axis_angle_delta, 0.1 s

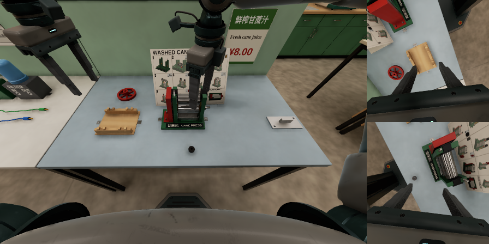R 460 -57 1096, 0 0 -100, 87 -50 0, 96. L 480 331 1130, 0 0 -100, -97 26 0, 69. Base. Head 0 52. Camera 129 1 1379, 61 0 -80, 0 -100 0

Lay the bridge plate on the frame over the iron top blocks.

right position: 0.2 -1.5 -0.4; rotation: -0.01 0.02 -1.00 4.5; gripper: 9.4
left position: 0.0 0.1 0.0
base: 0.0 0.0 -0.1
